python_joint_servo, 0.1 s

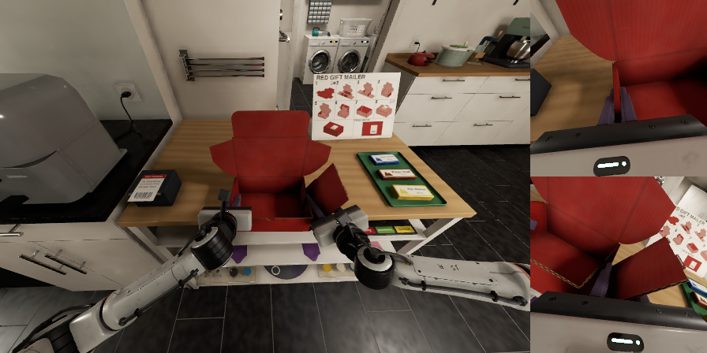R joints 48 55 -92 126 -29 -62 81, 513 -161 916, 93 19 -32, 27 -92 27, 32. L joints 19 24 -54 119 -21 -78 59, 520 99 897, 86 0 -50, 0 -100 0, 9. Torso joints 392. Base. Head 0 45. Camera 152 0 1364, 71 0 -70, 0 -100 0
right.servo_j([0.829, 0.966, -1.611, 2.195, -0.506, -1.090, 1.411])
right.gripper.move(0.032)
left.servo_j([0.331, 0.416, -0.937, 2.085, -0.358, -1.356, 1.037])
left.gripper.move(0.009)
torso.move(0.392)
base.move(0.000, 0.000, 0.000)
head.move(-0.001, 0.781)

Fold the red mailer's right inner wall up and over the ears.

right.servo_j([0.759, 1.007, -1.577, 2.185, -0.626, -1.055, 1.586])
right.gripper.move(0.070)
left.servo_j([0.331, 0.414, -0.938, 2.082, -0.363, -1.358, 1.039])
left.gripper.move(0.000)
head.move(-0.004, 0.780)
